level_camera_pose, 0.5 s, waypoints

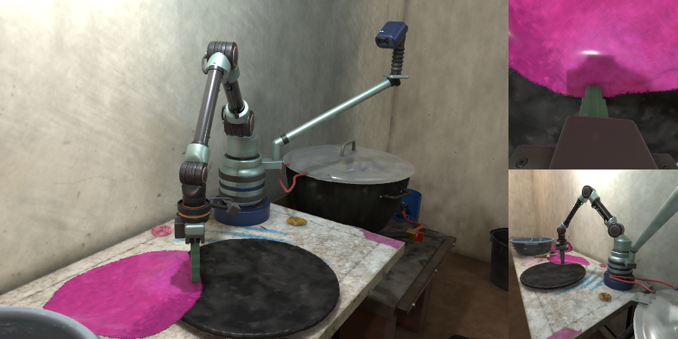R -114 520 841, 0 100 0, -14 0 99, 0. Camera 558, 1 31 95, 100 -2 0
R471630460500600500486500599000

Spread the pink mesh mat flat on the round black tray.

R491630463500600500486500599000
